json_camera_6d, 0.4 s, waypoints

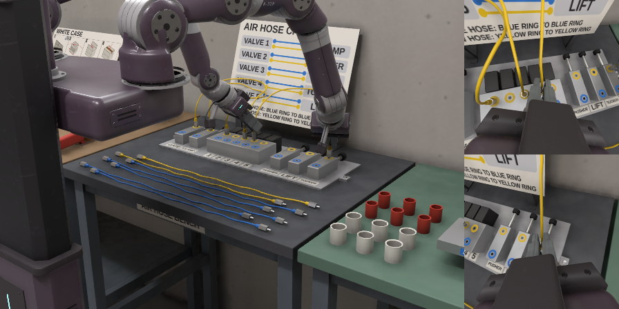R 261 -33 1623, 14 44 89, 98 6 -18, 9. L 65 -82 1746, 62 55 56, 50 28 -82, 9. Base. Camera 621, -2 -94 -34
{"right": {"position": [0.261, -0.033, 1.623], "rotation": [0.131, -0.894, 0.428, 0.982, 0.058, -0.181], "gripper": 0.009}, "left": {"position": [0.065, -0.082, 1.746], "rotation": [0.610, -0.785, 0.105, 0.496, 0.275, -0.824], "gripper": 0.009}, "base": [0.000, 0.000, 0.000]}

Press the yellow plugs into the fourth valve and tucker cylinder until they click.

{"right": {"position": [0.257, -0.020, 1.625], "rotation": [0.131, -0.893, 0.430, 0.982, 0.058, -0.180], "gripper": 0.000}, "left": {"position": [0.061, -0.070, 1.749], "rotation": [0.610, -0.785, 0.104, 0.496, 0.276, -0.823], "gripper": 0.000}, "base": [0.000, 0.000, 0.000]}
